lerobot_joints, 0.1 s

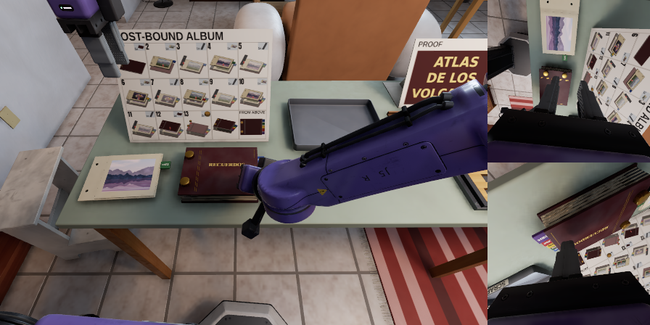R joints 145 11 48 133 52 44 -52, 425 9 82, 59 27 -77, -1 95 32, 0. L joints 162 21 20 82 8 -106 -40, 507 267 308, -1 1 -100, 100 1 -1, 33. Torso joints 658. Base. Head 4 53. Camera 124 5 545, 60 4 -80, 7 -100 0
{"right_j1.pos": 144.5, "right_j2.pos": 11.3, "right_j3.pos": 48.3, "right_j4.pos": 132.7, "right_j5.pos": 51.8, "right_j6.pos": 44.4, "right_j7.pos": -51.8, "right_grip.pos": 0, "left_j1.pos": 162.1, "left_j2.pos": 21.1, "left_j3.pos": 19.8, "left_j4.pos": 81.9, "left_j5.pos": 8.1, "left_j6.pos": -106.3, "left_j7.pos": -40.2, "left_grip.pos": 35, "t1.pos": 657.7, "forward.pos": 0.0, "left.pos": 0.0, "turn_left.pos": 0.0, "pan.pos": 4.1, "tilt.pos": 53.3}

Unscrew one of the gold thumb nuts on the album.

{"right_j1.pos": 144.5, "right_j2.pos": 11.3, "right_j3.pos": 48.3, "right_j4.pos": 132.7, "right_j5.pos": 51.7, "right_j6.pos": 44.4, "right_j7.pos": -51.7, "right_grip.pos": 0, "left_j1.pos": 156.3, "left_j2.pos": 28.1, "left_j3.pos": 29.5, "left_j4.pos": 89.8, "left_j5.pos": -4.9, "left_j6.pos": -99.1, "left_j7.pos": -66.4, "left_grip.pos": 35, "t1.pos": 657.9, "forward.pos": 0.0, "left.pos": 0.0, "turn_left.pos": 0.0, "pan.pos": 4.1, "tilt.pos": 53.2}
